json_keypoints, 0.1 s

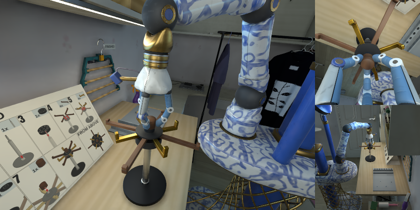R 384 345 1109, 0 0 -100, -11 -99 0, 25, tips 0 -20 146, 17 11 146, -19 9 147. Base. Camera 278 676 1316, 24 -88 -41, -95 -30 9
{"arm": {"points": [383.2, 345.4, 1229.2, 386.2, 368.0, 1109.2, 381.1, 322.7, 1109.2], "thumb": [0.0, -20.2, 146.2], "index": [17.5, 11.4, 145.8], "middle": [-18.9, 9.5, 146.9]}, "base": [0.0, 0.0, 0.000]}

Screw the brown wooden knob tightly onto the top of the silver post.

{"arm": {"points": [383.3, 345.2, 1231.7, 385.5, 360.4, 1111.7, 382.2, 329.8, 1111.7], "thumb": [0.0, -13.7, 143.7], "index": [10.0, 6.9, 142.4], "middle": [-10.0, 3.1, 142.8]}, "base": [0.1, 0.0, 0.000]}
